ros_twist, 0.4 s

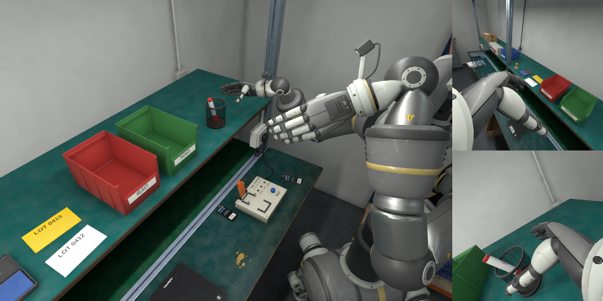R 538 -479 461, 91 27 -31, 28 -96 0, 81, tips 13 -19 99, 18 99 99, 3 97 101, -11 98 98, -23 94 82. L 531 65 704, 33 -69 -65, -90 -43 0, 81, tips 13 10 103, 18 -89 104, 3 -89 105, -11 -90 102, -24 -88 86. Camera 751 501 1006, -16 -76 -64, -98 20 1

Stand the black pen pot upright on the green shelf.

right_twist: {linear: {x: -0.091, y: -0.028, z: 0.072}, angular: {x: 0.00, y: 0.00, z: 0.00}}
right_gripper: {position: 0.081}
right_thumb: {thumb_x: 0.000, thumb_y: 0.003, thumb_z: -0.001}
right_index: {index_x: 0.000, index_y: 0.000, index_z: 0.000}
right_middle: {middle_x: 0.000, middle_y: 0.000, middle_z: 0.000}
right_ring: {ring_x: 0.000, ring_y: 0.000, ring_z: 0.000}
right_little: {little_x: 0.000, little_y: 0.000, little_z: 0.000}
left_twist: {linear: {x: 0.000, y: 0.000, z: 0.000}, angular: {x: 0.00, y: 0.00, z: 0.00}}
left_gripper: {position: 0.081}
left_thumb: {thumb_x: 0.000, thumb_y: 0.000, thumb_z: 0.000}
left_index: {index_x: 0.000, index_y: 0.000, index_z: 0.000}
left_middle: {middle_x: 0.000, middle_y: 0.000, middle_z: 0.000}
left_ring: {ring_x: 0.000, ring_y: 0.000, ring_z: 0.000}
left_little: {little_x: 0.000, little_y: 0.000, little_z: 0.000}
